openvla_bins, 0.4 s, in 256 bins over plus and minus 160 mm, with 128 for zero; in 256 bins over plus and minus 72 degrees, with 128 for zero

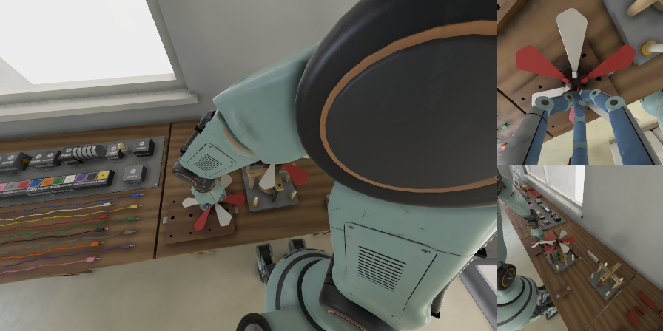R -126 120 587, -3 48 88, 56 74 -38, 3, tips 0 -8 145, 9 5 147, -9 5 147. Base. Camera 671, 0 -51 -86

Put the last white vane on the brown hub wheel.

130 136 141 129 126 129 0 128 128 128 128 128 128 128 128 128 128 128 128
